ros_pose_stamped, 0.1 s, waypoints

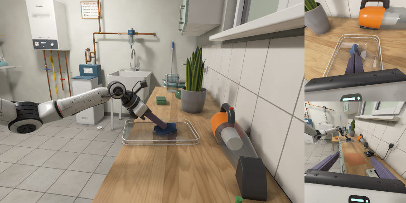R 401 -82 233, 33 90 -27, 94 -34 4, 128. L 544 725 37, 68 33 -66, 44 -90 0, 3. Camera 581 42 359, -12 95 -30, 99 13 3
right_pose: {position: {x: 0.4007, y: -0.0820, z: 0.2329}, orientation: {x: -0.644, y: -0.467, z: -0.504, w: 0.337}}
right_gripper: {position: 0.1280}
left_pose: {position: {x: 0.5442, y: 0.7247, z: 0.0374}, orientation: {x: -0.887, y: -0.205, z: -0.403, w: 0.094}}
left_gripper: {position: 0.0026}

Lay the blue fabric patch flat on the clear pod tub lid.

right_pose: {position: {x: 0.4005, y: -0.0819, z: 0.2330}, orientation: {x: -0.644, y: -0.467, z: -0.504, w: 0.337}}
left_pose: {position: {x: 0.5442, y: 0.7257, z: 0.0376}, orientation: {x: -0.887, y: -0.207, z: -0.403, w: 0.093}}
left_gripper: {position: 0.0021}
